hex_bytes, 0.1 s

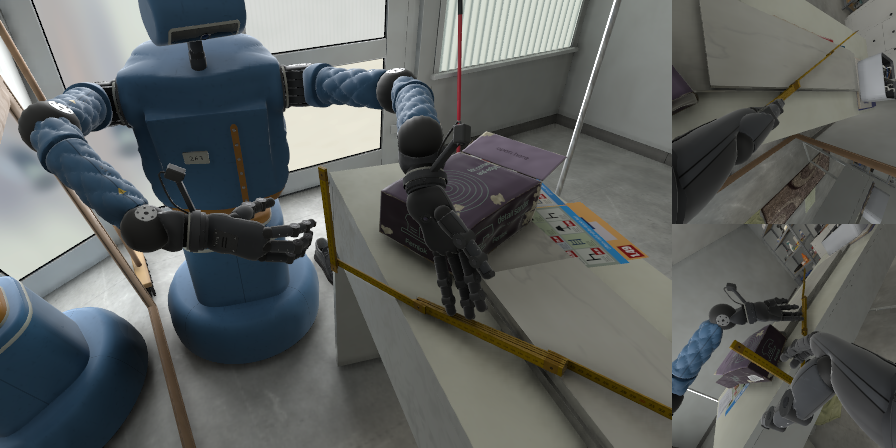R -93 405 615, 61 18 77, 75 18 -63, 78, tips 17 -1 124, 28 94 125, 6 94 125, -17 95 121. L 118 387 438, -43 23 -87, -64 -76 12, 27, tips 58 -103 74, 33 -140 100, 6 -152 101, -22 -144 98. Camera 1264, -1 57 82, 100 2 0

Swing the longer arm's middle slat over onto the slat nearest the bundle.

82E7887F183F72E7BC3088008008008008008008008008008008008008008007FF800800800B8A800800800800800800800800800800800800
